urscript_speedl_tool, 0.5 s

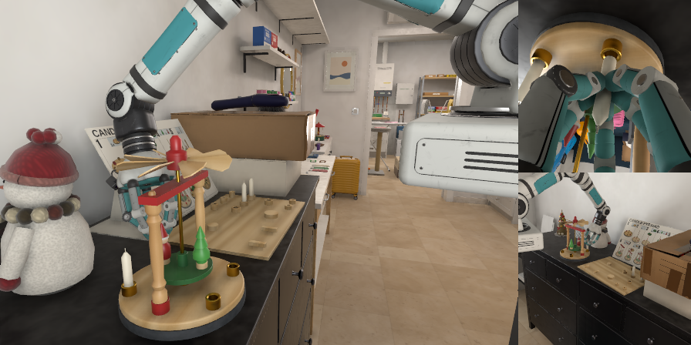R -189 239 560, 24 92 -31, 97 -20 16, 9, tips 0 -12 146, 12 -4 146, 7 10 146, -8 11 146, -12 -4 146. Base. Camera 1291, 0 22 98, 100 0 0

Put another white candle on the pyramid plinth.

speedl(in_tool([0.008, -0.004, 0.023, 0.00, 0.00, 0.00]), a=5)
rq_move(255)
set_thumb([0.000, 0.000, 0.000])
set_index([0.000, 0.000, 0.000])
set_middle([0.000, 0.000, 0.000])
set_ring([0.000, 0.000, 0.000])
set_little([0.000, 0.000, 0.000])
set_base([0.000, 0.000, 0.000])
